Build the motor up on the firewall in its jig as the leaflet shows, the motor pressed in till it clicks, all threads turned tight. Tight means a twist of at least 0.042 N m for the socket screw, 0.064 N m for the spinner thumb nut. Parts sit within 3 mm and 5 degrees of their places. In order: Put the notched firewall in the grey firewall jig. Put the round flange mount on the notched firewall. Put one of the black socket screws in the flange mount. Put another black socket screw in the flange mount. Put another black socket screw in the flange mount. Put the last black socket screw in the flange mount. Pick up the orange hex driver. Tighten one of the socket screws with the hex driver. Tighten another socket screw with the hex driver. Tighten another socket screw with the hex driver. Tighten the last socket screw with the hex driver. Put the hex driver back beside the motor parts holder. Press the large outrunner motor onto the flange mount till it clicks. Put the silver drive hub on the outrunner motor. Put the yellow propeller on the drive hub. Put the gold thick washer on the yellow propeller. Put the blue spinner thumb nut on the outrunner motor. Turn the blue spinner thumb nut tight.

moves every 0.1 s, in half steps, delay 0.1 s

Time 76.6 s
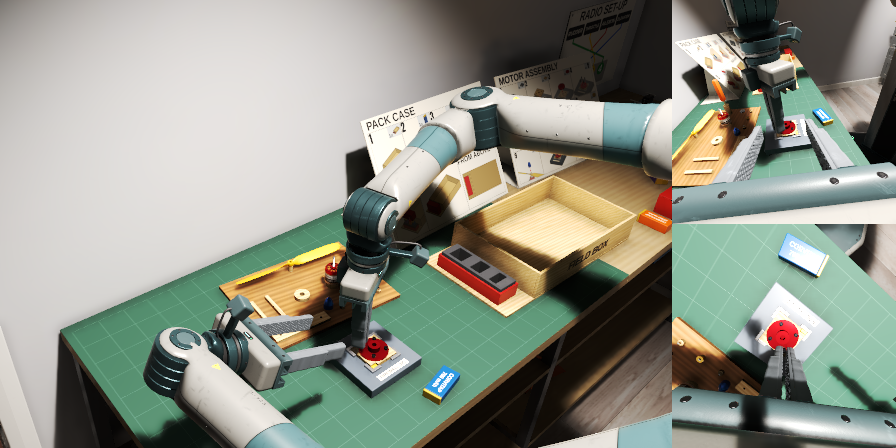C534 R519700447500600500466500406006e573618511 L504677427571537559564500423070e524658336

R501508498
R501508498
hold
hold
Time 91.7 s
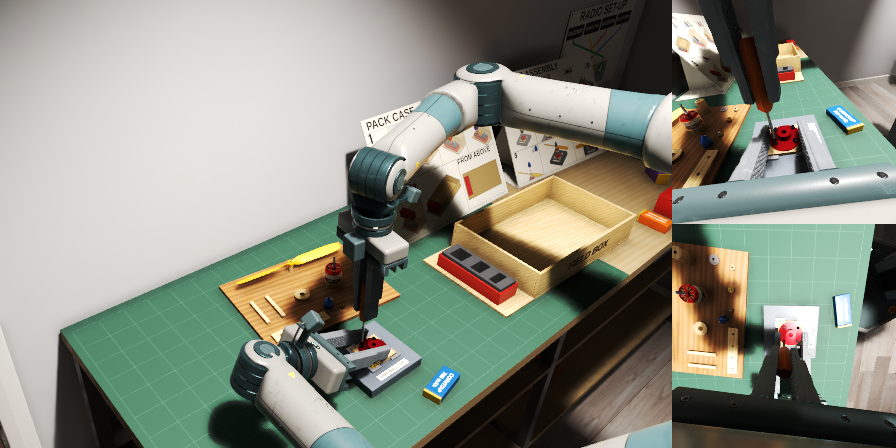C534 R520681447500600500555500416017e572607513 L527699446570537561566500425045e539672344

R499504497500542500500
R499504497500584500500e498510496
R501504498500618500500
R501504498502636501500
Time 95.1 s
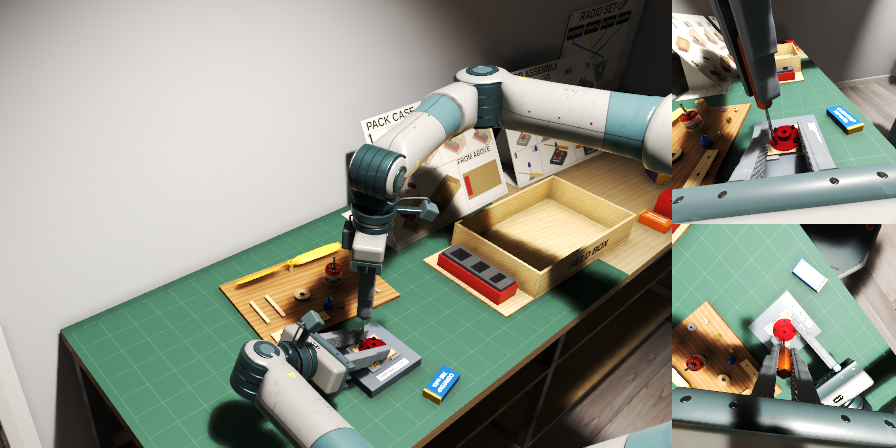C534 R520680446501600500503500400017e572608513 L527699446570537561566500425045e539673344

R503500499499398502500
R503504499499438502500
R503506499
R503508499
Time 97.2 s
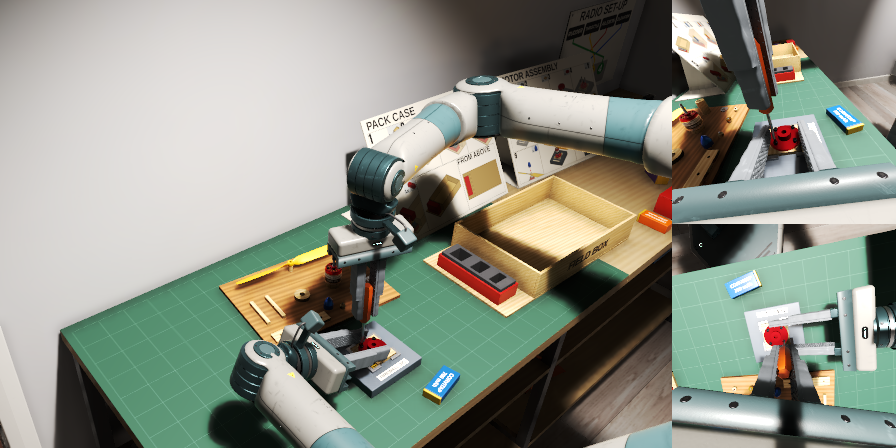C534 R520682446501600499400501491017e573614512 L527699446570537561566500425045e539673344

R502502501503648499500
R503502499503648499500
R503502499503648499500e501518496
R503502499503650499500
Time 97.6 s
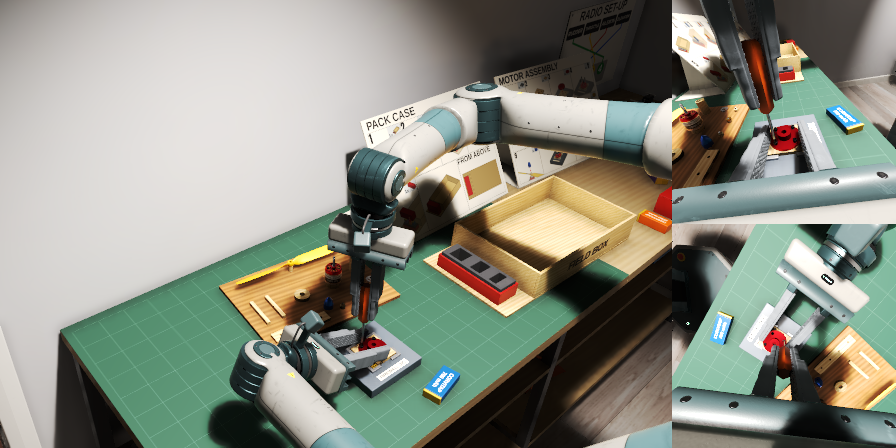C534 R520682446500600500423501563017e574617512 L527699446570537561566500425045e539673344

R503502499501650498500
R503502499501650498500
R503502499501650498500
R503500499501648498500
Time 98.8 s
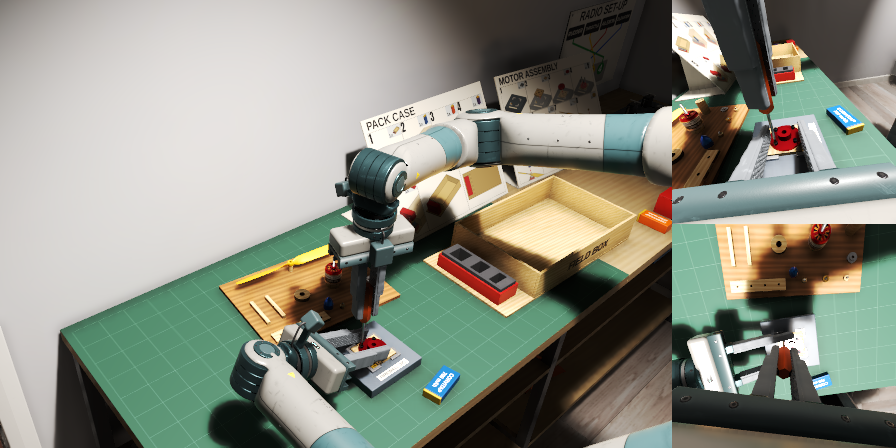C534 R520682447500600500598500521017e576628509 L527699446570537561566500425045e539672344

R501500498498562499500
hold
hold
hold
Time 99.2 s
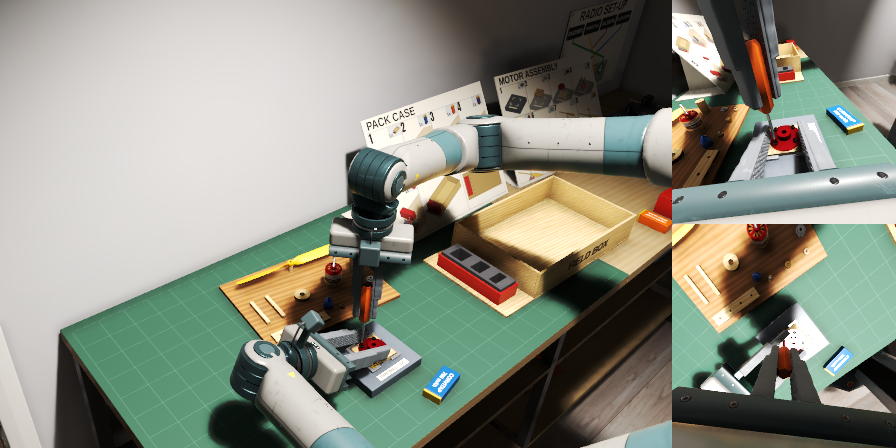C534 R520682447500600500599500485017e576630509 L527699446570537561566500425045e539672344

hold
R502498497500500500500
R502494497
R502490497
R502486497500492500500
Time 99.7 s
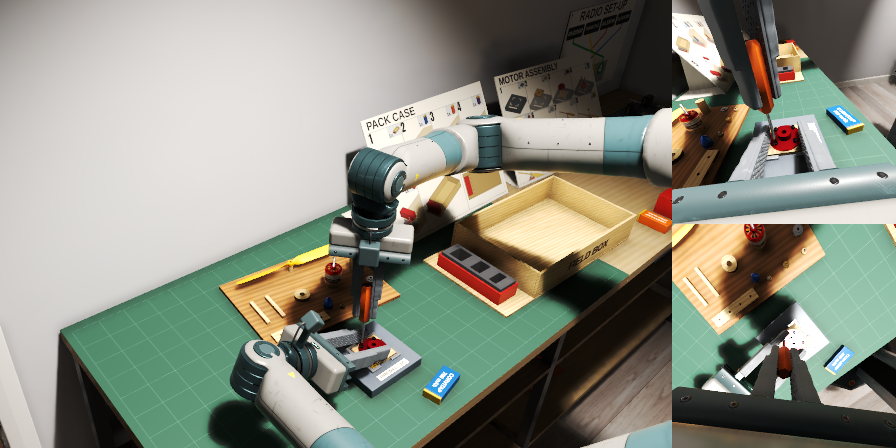C534 R520682447500600500599500485017e576630509 L527699446570537561566500425045e539672344

R501486498500456500500e492476504
R501490498500414500500e489452512
R500494500500380500500e492446516
R501496498500364500500
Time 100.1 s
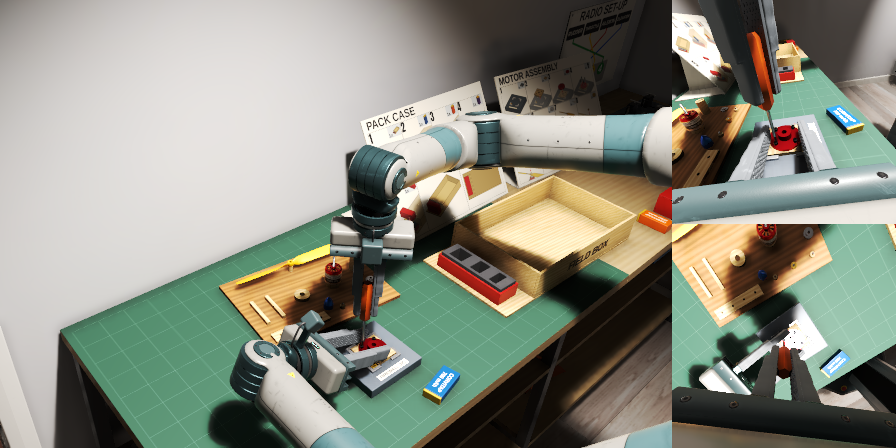C534 R520680446500600500600500510017e574624510 L527699446570537561566500425045e539673344

R501496498497358501500
R501498498497354501500
R501498498497354501500
R503498499499352502500
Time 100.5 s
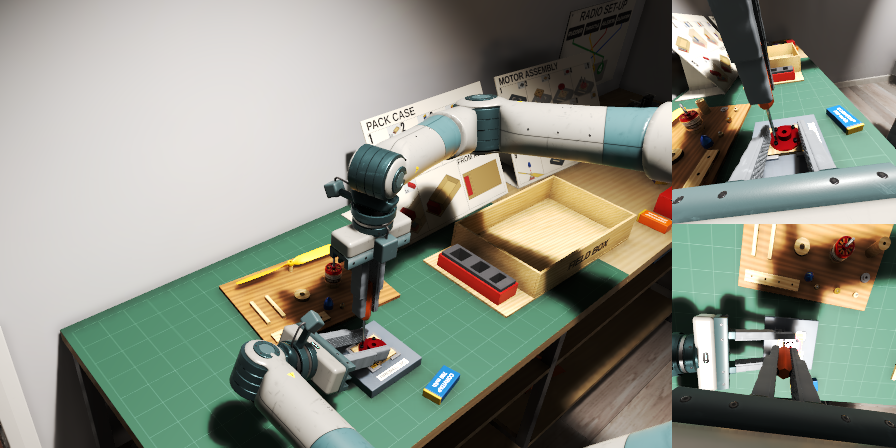C534 R520680446501600500567500575017e574620511 L527699446570537561566500425045e539673344

R501498498499354502500
R501498498499352502500
R501496498500354500500
R501498498500352500500
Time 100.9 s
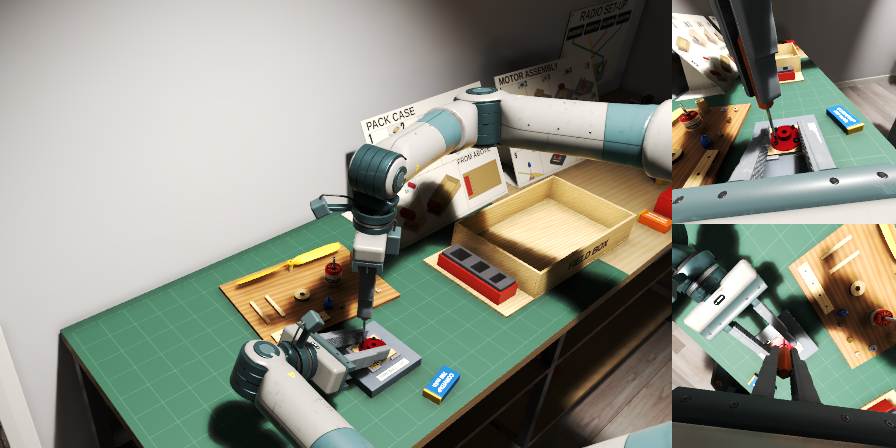C534 R520680446500600500486500599017e574617512 L527699446570537561566500425045e539673344

R501498498500352500500
R501498498499352502500
R503498499499352502500e496476502
R503498499499354502500
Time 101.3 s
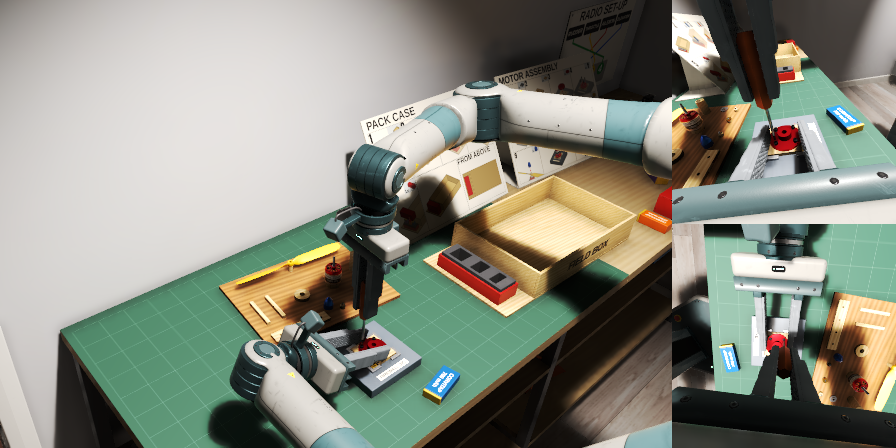C534 R520680446500600500426500568017e573614512 L527699446570537561566500425045e539673344

R501498498500354500500
R501498498500354500500
R501498498500352500500
R501498498500352500500
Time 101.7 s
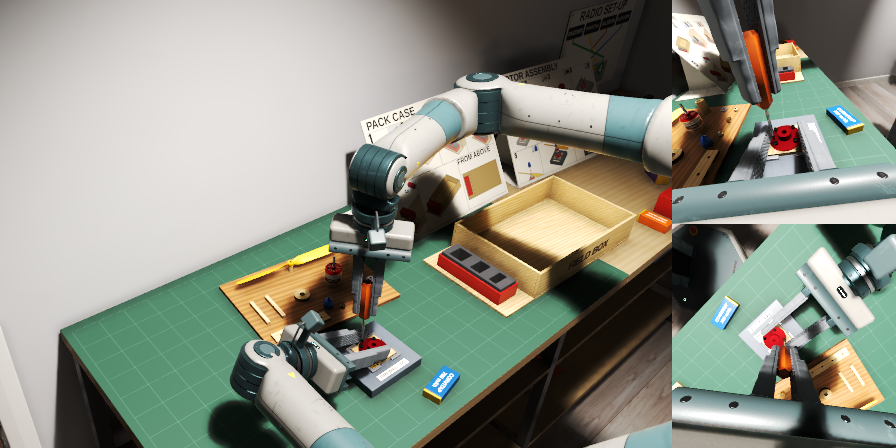C534 R520680446500600500401500487017e573611513 L527699446570537561566500425045e539673344

R503496499500352500500
R503496499500352500500
R503498499500352500500
R501498498500352500500
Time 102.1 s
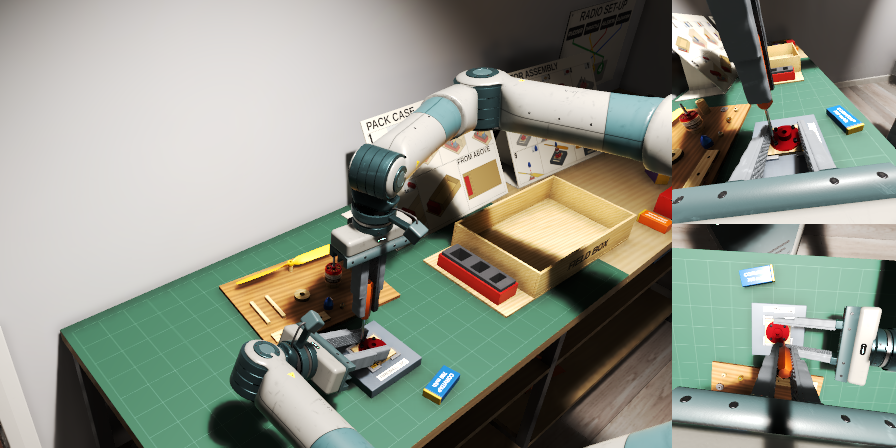C534 R520680446500600500439500421017e573609513 L527699446570537561566500425045e539673344

R501498498500354500500
R501498498500354500500
R501498498500354500500
R501498498500360500500
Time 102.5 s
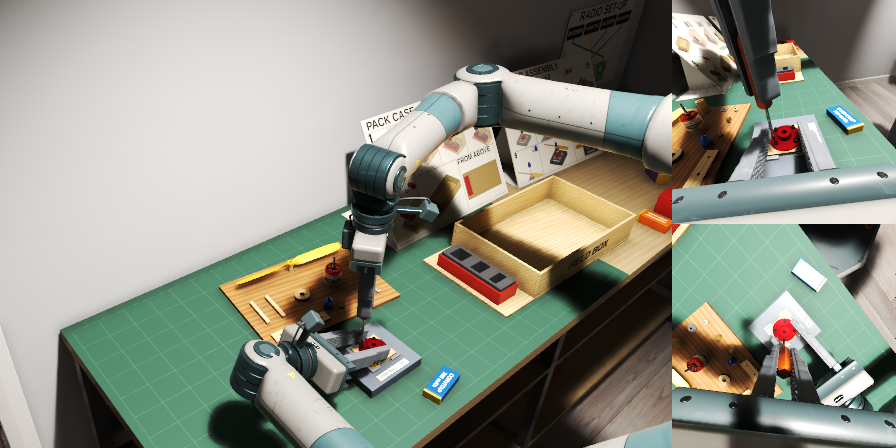C534 R520680446500600500511500401017e572607513 L527699446570537561566500425045e539673344

R501500498500394500500
R503504499
R503508499
R503510499
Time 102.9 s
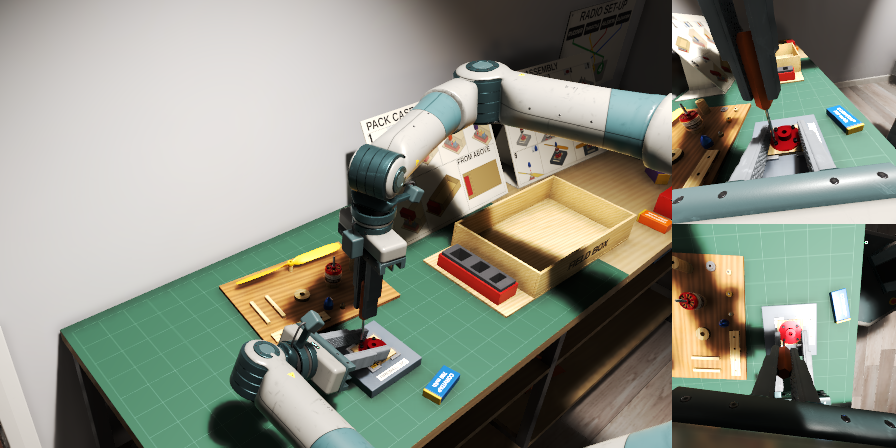C534 R520680446500600500553500415017e572606513 L527699446570537561566500425045e539673344

R503510499
hold
R501504498500500500500
R501502498500506500500
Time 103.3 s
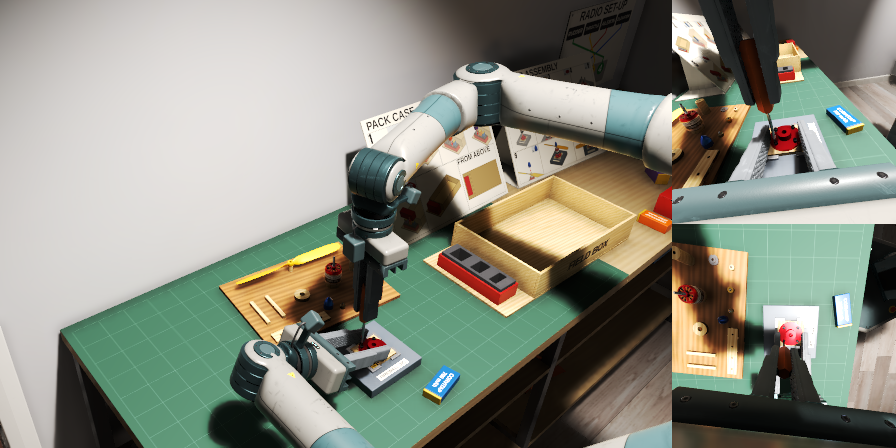C534 R520682446501600500554500416017e572607513 L527699446570537561566500425045e539673344

R499502497500542500500e498498499
R501502498500586500500
R501502498502620501500
R501502498502638501500
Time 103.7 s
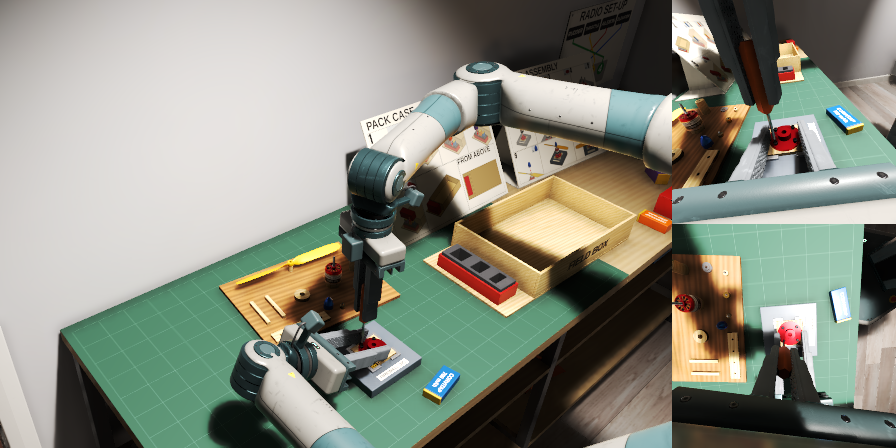C534 R520682446501600500533499406017e572607513 L527699446570537561566500425045e539673344

R501502498502646501500
R500502500502648501500
R500502500500650500500
R500502500500648500500
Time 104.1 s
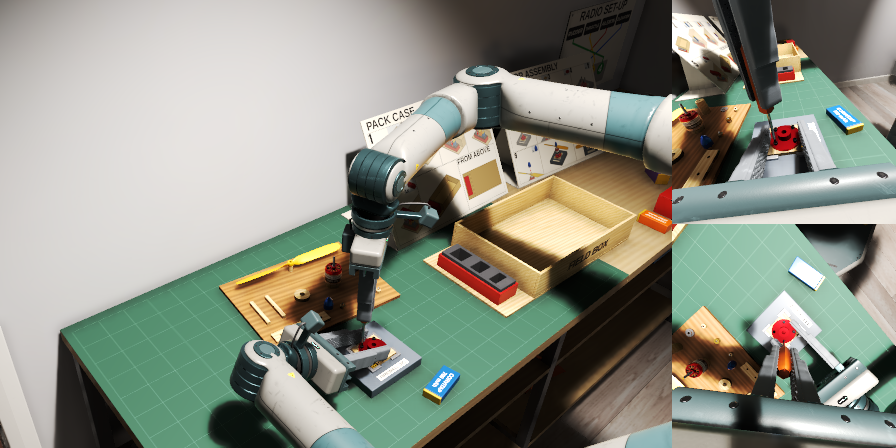C534 R520682446501600500451500413017e573610513 L527699446570537561566500425045e539673344

R500502500502648501500
R500502500502648501500
R500502500503650499500
R500502500503650499500
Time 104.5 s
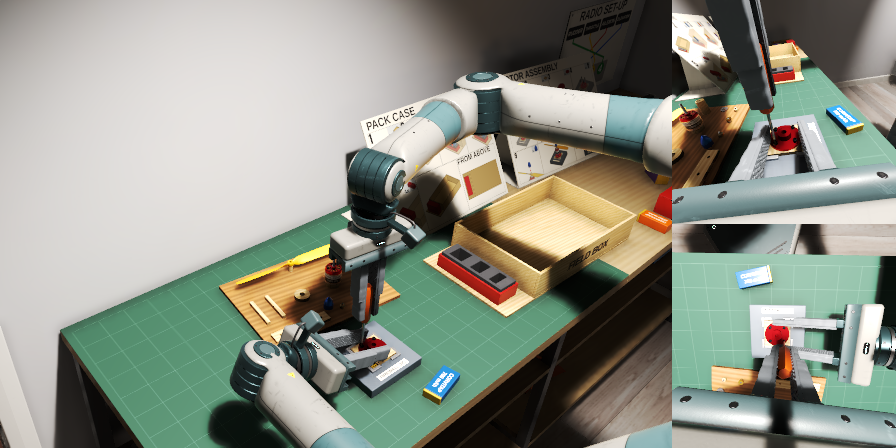C534 R520682446501600499404500472017e573613512 L527699446570537561566500425045e539673344

R502502501503650499500e499516494
R502502501502650501500
R502502501502650501500
R503502499503648499500
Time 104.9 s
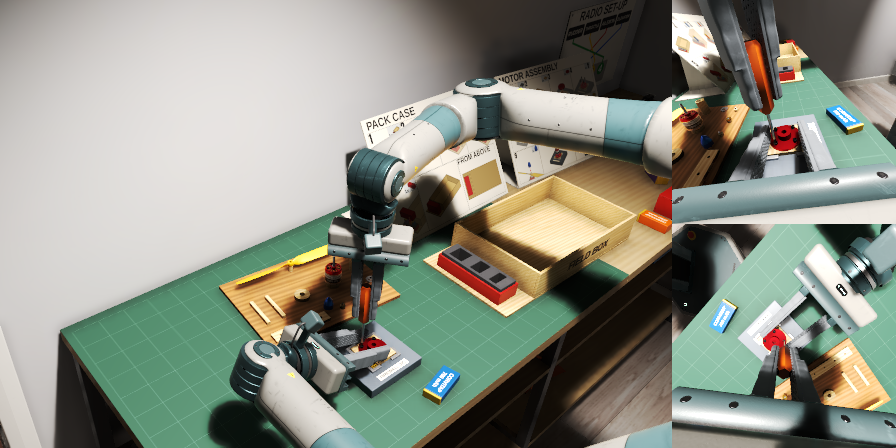C534 R520682446500600499412501548017e574615512 L527699446570537561566500425045e539673344

R503502499501648498500
R503502499501648498500
R503502499501650498500
R503502499501650498500
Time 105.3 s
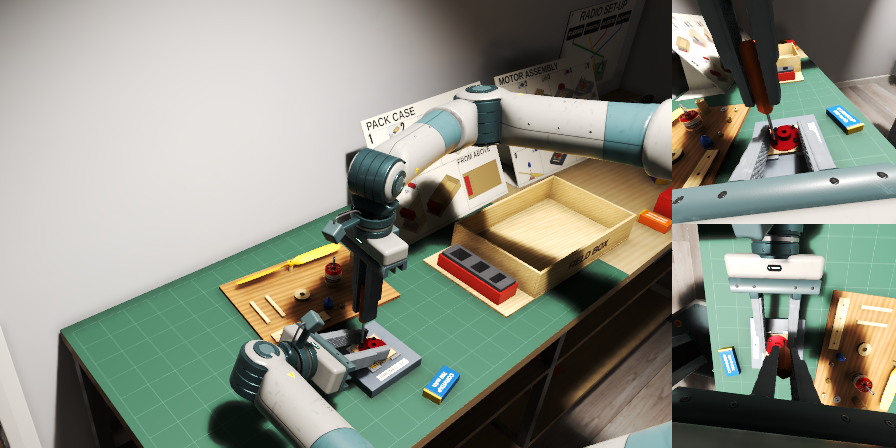C534 R520682446500600499461501592017e574619512 L527699446570537561566500425045e539673344

R503502499501650498500
R503500499501648498500e500520493
R504500498501648498500
R504500498501648498500
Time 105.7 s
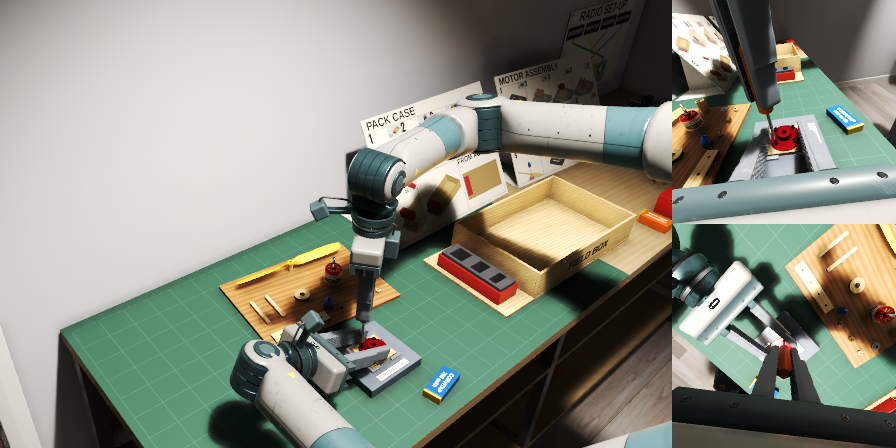C534 R520682447500600500537500593017e575622511 L527699446570537561566500425045e539673344

R504500498501650498500
R502500497501650498500
R502500497500648500500
R502500497500640500500
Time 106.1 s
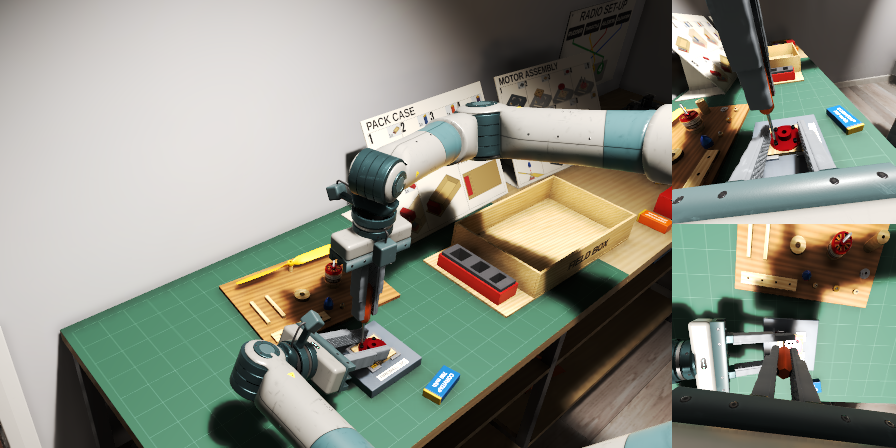C534 R520682447500600500592500539017e575626510 L527699446570537561566500425045e539673344

R501500498500604500500
R501500498498562499500
hold
hold
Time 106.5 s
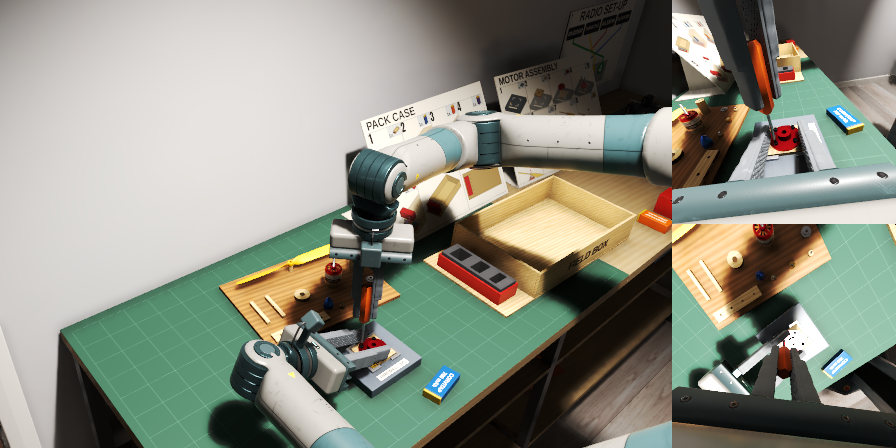C534 R520682447501600500599500487017e575628509 L527699446570537561566500425045e539673344

hold
hold
R502498497
R502494497
R502490497
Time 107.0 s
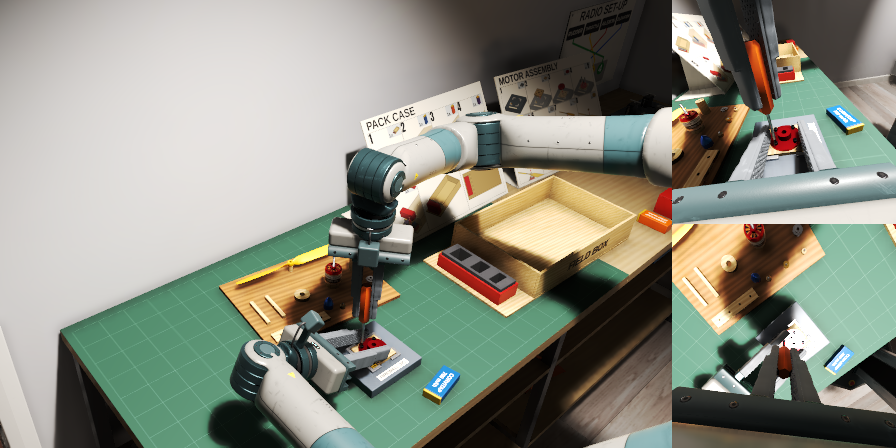C534 R520682447501600500599499485017e575628509 L527699446570537561566500425045e539673344

R502484497500492500500
R501486498500458500500
R501490498500414500500
R501496498500380500500
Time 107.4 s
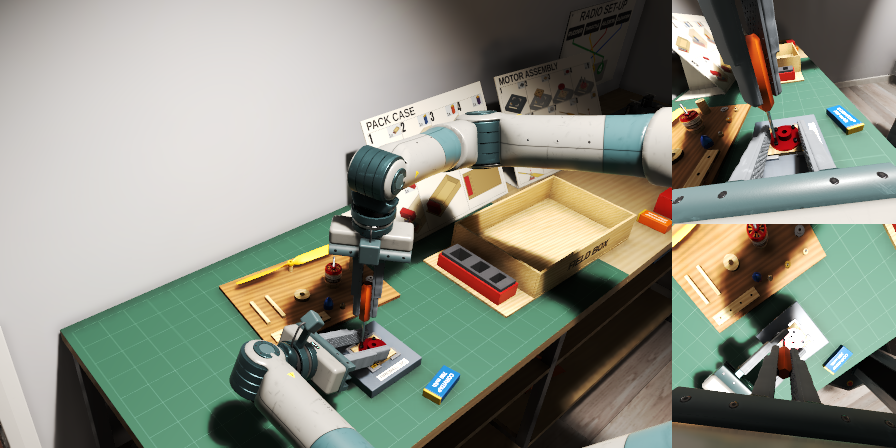C534 R520680446501600500600499501017e575627509 L527699446570537561566500425045e539673344

R501496498499362502500
R500496500499356502500e496468509
R503498499499354502500
R501498498499354502500
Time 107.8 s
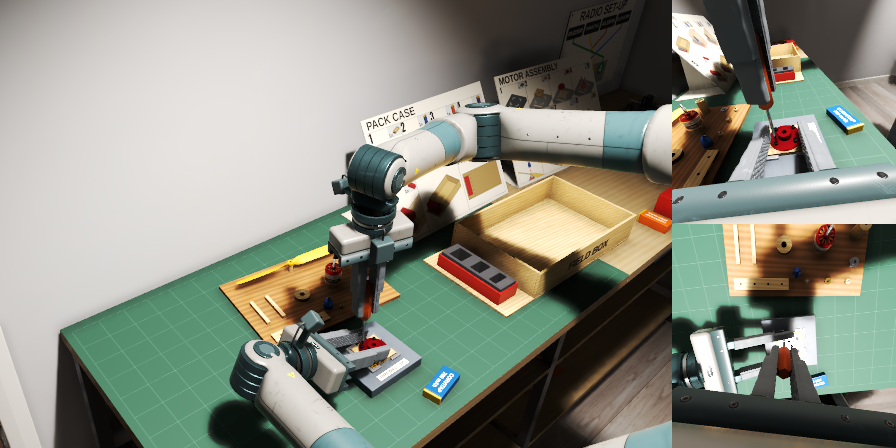C534 R520680446500600500580500561017e574622511 L527699446570537561566500425045e539673344

R501498498499354502500
R501498498500354500500
R501496498500352500500
R501498498500352500500
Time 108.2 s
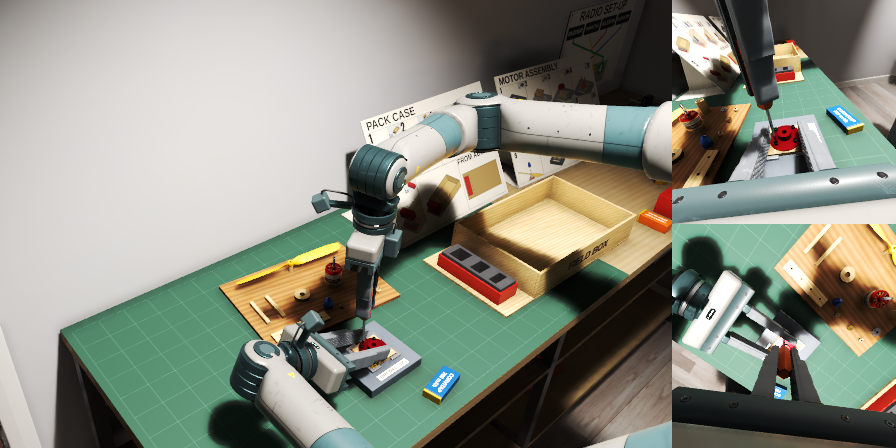C534 R520680446500600500515500599017e574619511 L527699446570537561566500425045e539673344

R501498498498352499500
R501498498498354499500
R503498499498354499500
R501498498499352502500
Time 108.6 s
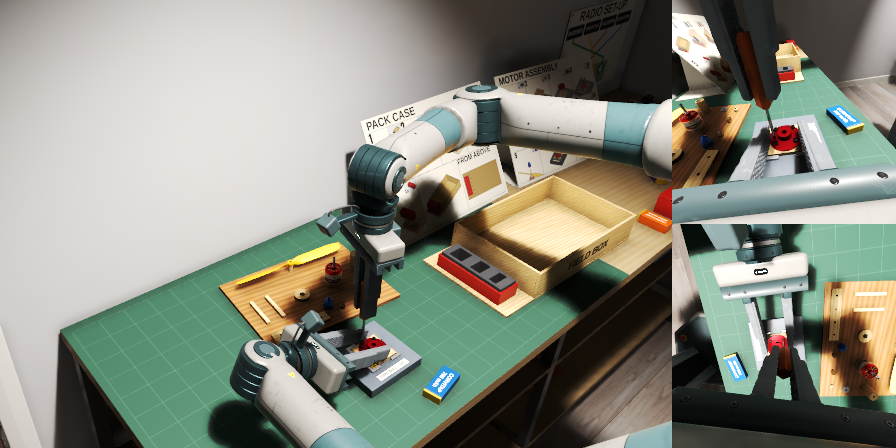C534 R520680446501600500441500581017e573616512 L527699446570537561566500425045e539673344

R503498499499352502500
R501498498499352502500
R501498498500352500500
R501498498500352500500
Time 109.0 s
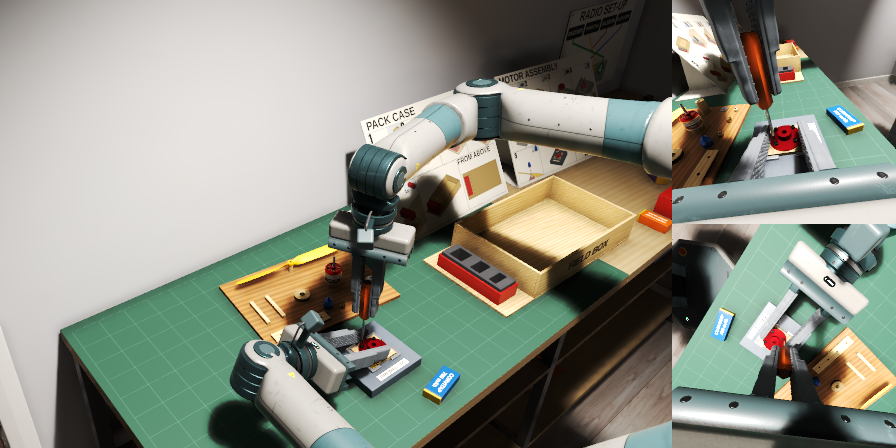C534 R520680446500600500401500516017e573614512 L527699446570537561566500425045e539673344

R501498498500352500500
R501496498500354500500e494478498
R501498498500354500500
R503498499500354500500
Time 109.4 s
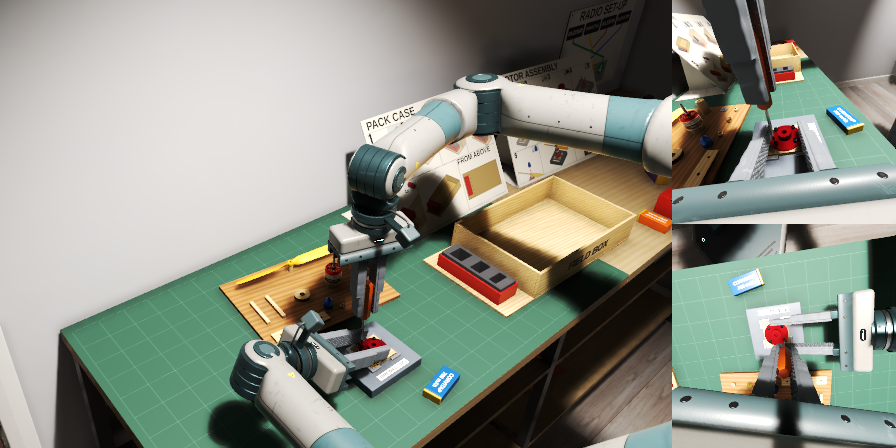C534 R520680446500600500418500442017e573611513 L527699446570537561566500425045e539673344

R503498499500352500500
R503498499500352500500
R501498498498352499500
R501498498498352499500
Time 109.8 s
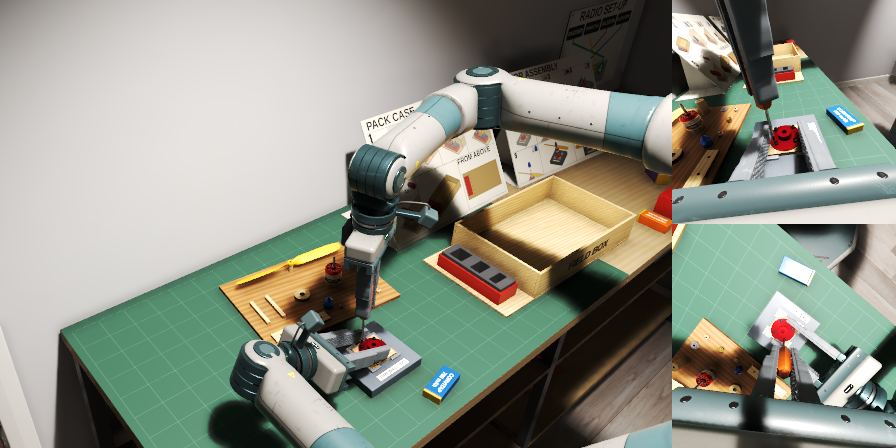C534 R520680446500600500482500402017e573608513 L527699446570537561566500425045e539672344

R501498498500360500500
R503500499499396502500
R504504498499438502500
R503506499
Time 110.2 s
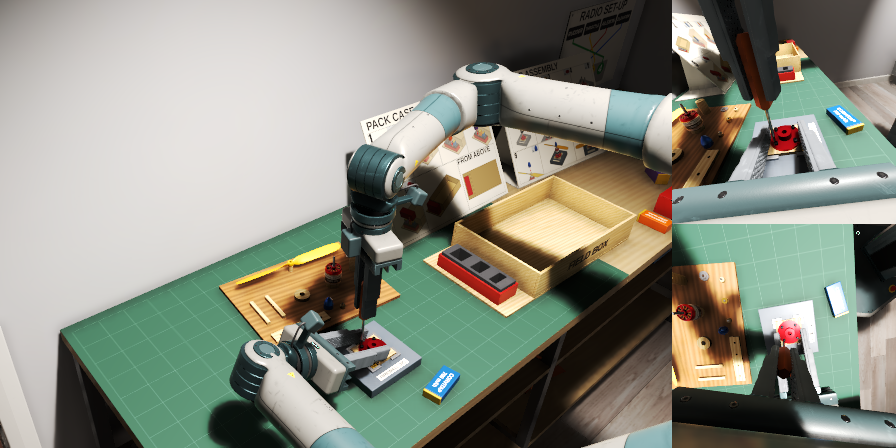C534 R520680446501600500548500413017e573607513 L527699446570537561566500425045e539672344

R501508498
R501508498
R501508498
hold
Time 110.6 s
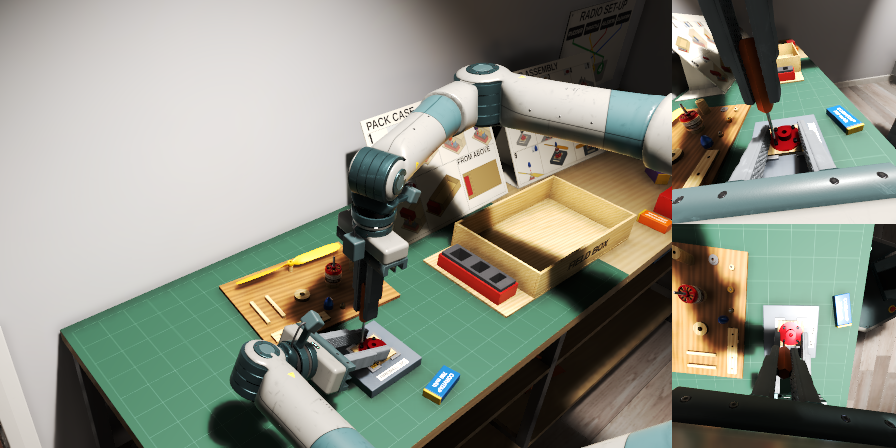C534 R520682446501600500555499416017e573608513 L527699446570537561566500425045e539672344

R499502497502506501500
R499502497502542501500
R499502497500586500500
R499502497500622500500e499512497
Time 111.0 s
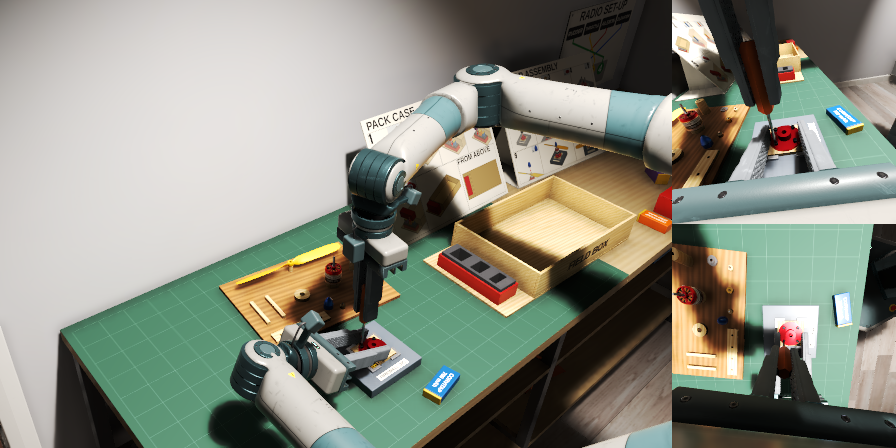C534 R520682446501600500547500412017e572608512 L527699446570537561566500425045e539672344

R501502498500640500500
R501502498502646501500
R501502498502648501500
R500502500502648501500
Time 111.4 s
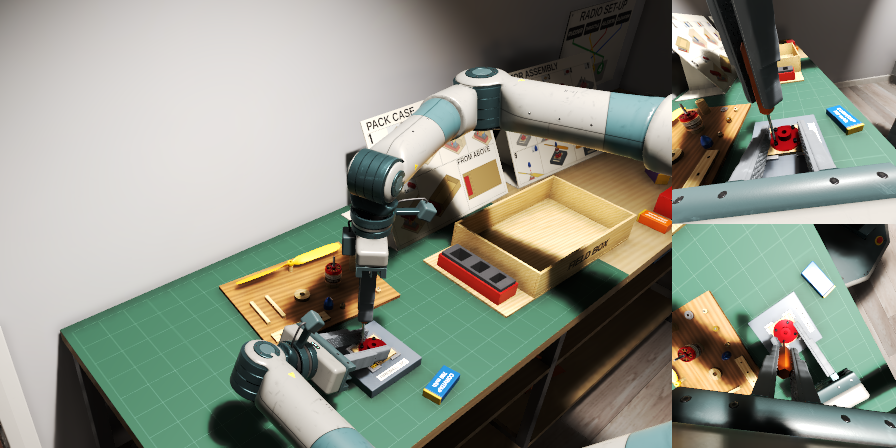C534 R520682446501600500478500402017e573610512 L527699446570537561566500425045e539673344

R500502500502648501500
R500502500502648501500
R500502500502648501500
R500502500502650501500
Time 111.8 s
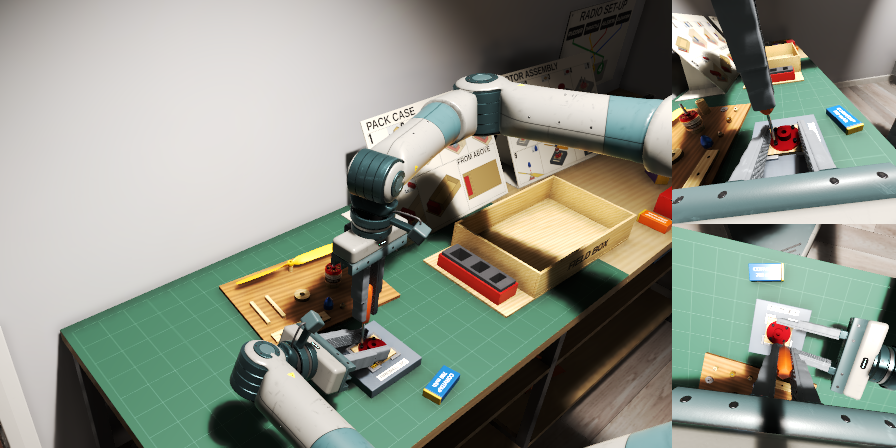C534 R520682446501600500411501454017e573613512 L527699446570537561566500425045e539673344

R502502501502650501500e501516496
R502502501502650501500
R502502501502648501500
R503502499503648499500
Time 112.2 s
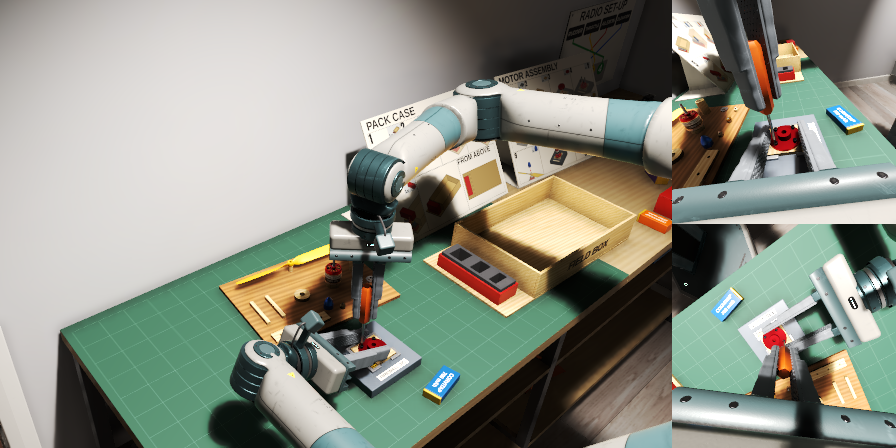C534 R520682446500600499402500520017e574616512 L527699446570537561566500425045e539672344

R503502499501648498500
R503502499501650498500
R503502499501650498500
R503502499501650498500
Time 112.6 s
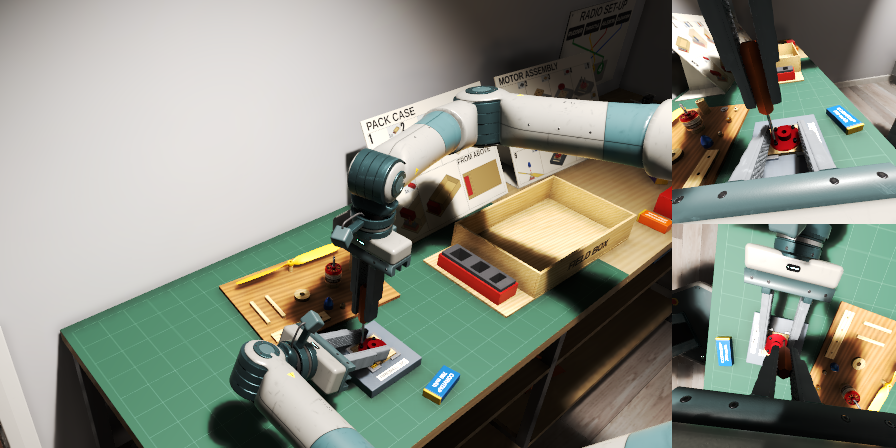C534 R520682446500600499444501583017e574619512 L527699446570537561566500425045e539672344

R503502499501650498500
R503502499501648498500
R504502498501648498500
R504500498501648498500e500520493
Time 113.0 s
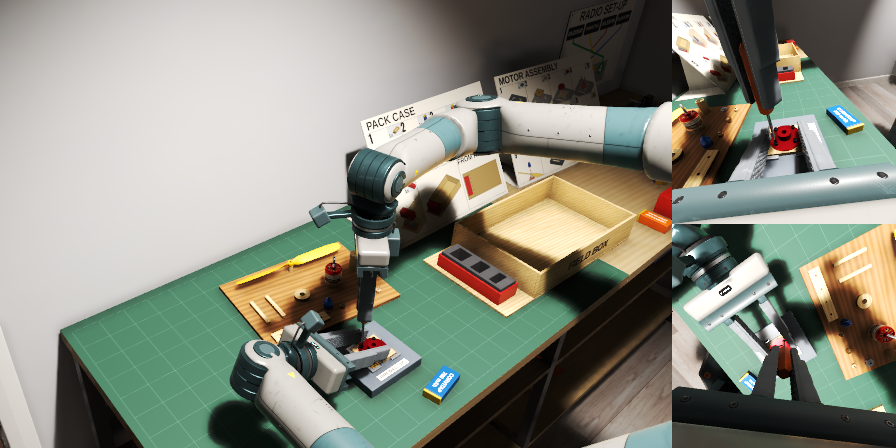C534 R520682446500600500519500598017e575623511 L527699446570537561566500425045e539672344

R504500498501650498500
R504500498500650500500
R504500498500650500500
R502500497500648500500
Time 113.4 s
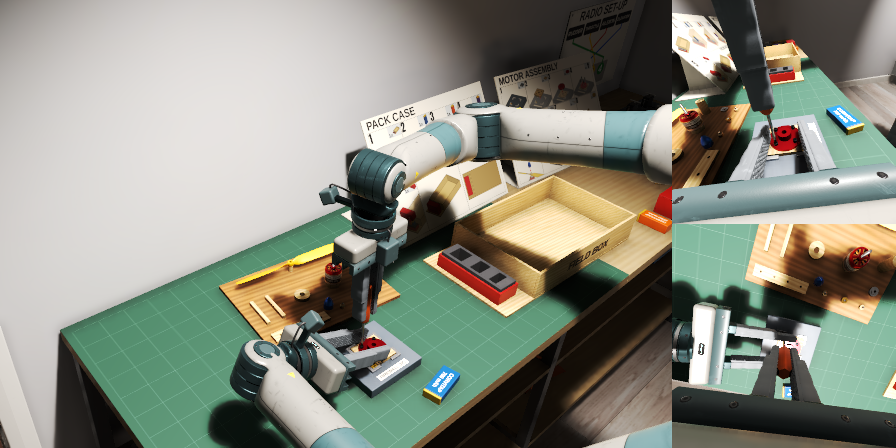C534 R520682446500600500583500556017e575626510 L527699446570537561566500425045e539673344

R502500497498640499500
R501500498498604499500
R501500498498562499500
hold
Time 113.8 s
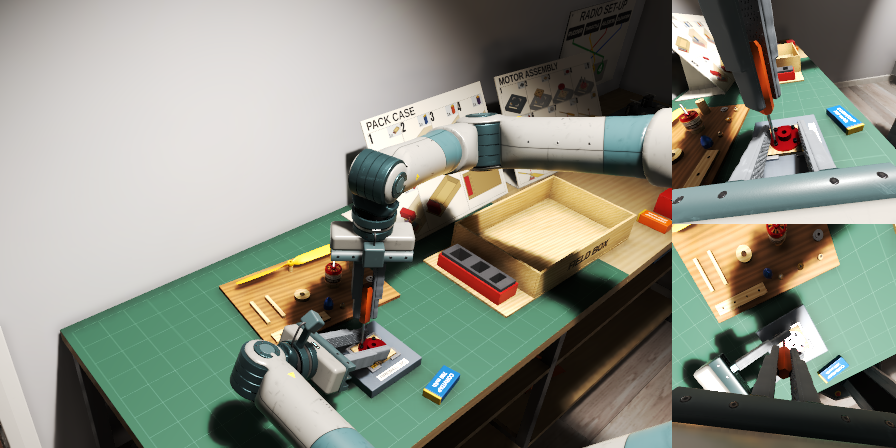C534 R520682447500600500600500492017e576630509 L527699446570537561566500425045e539673344

hold
hold
hold
R502498497
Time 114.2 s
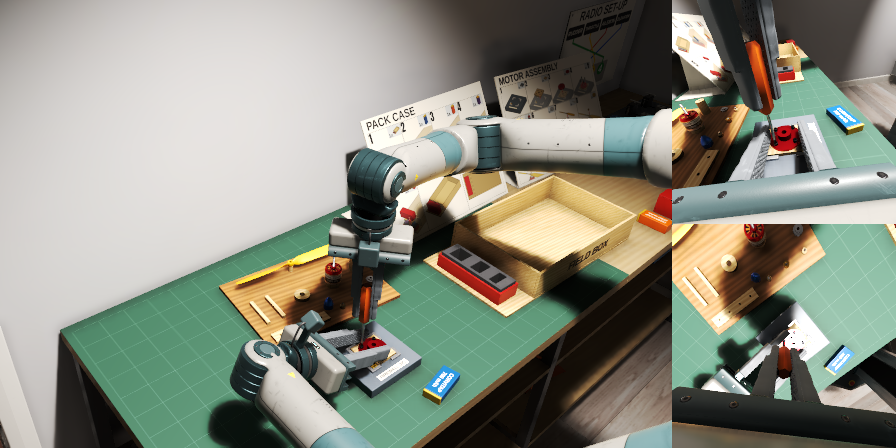C534 R520682447500600500599500485017e576630509 L527699446570537561566500425045e539673344

R502494497
R502490497
R502484497500492500500
R501484498500456500500e493478503
R501488498500414500500e491450513
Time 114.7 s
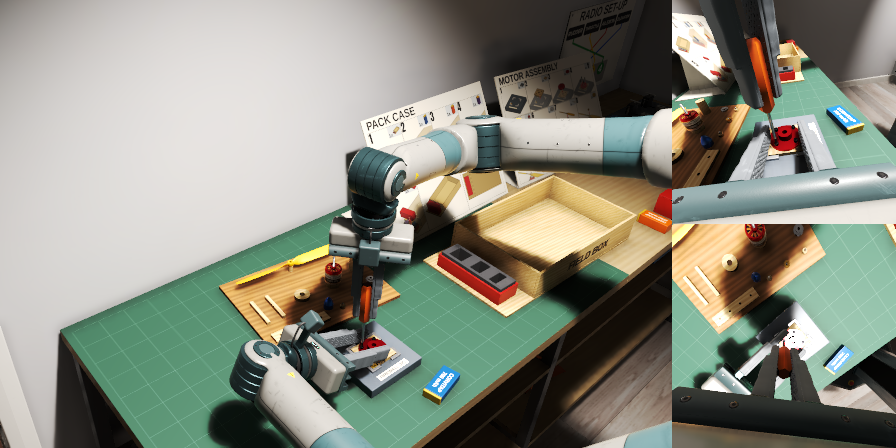C534 R520681446500600500599500489017e575629509 L527699446570537561566500425045e539673344

R501494498500380500500e489446512
R500498500499364502500
R501498498499356502500
R502498501499354502500
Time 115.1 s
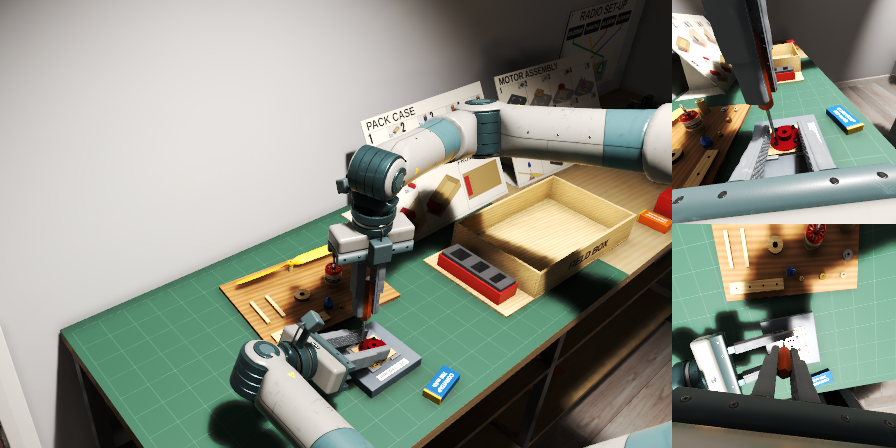C534 R520680446500600500585500553017e574622511 L527699446570537561566500425045e539673344

R501498498500354500500
R501498498500354500500
R501498498500354500500
R502498497498352499500
